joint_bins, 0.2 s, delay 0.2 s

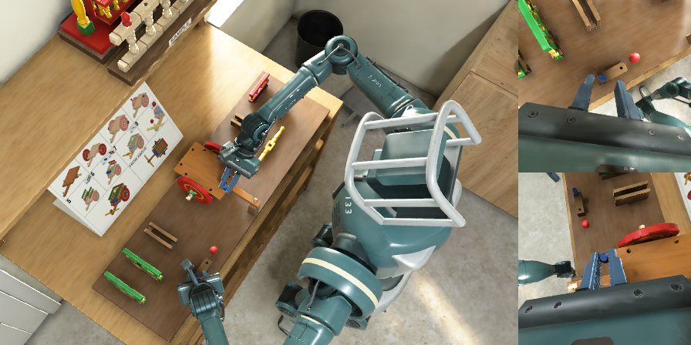R joints 88 23 -107 97 -79 36 -24, 439 72 174, 1 63 -78, 100 0 1, 14. L joints 41 92 -73 125 -106 33 -4, 363 323 120, 39 -33 -86, -65 -76 0, 34. Torso joints 464. Base. Camera 140 535 1547, 16 -37 -92, -84 -54 7

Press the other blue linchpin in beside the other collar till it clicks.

126 148 134 122 146 142 97 1 127 126 127 126 125 126 129 78 132 128 128 128
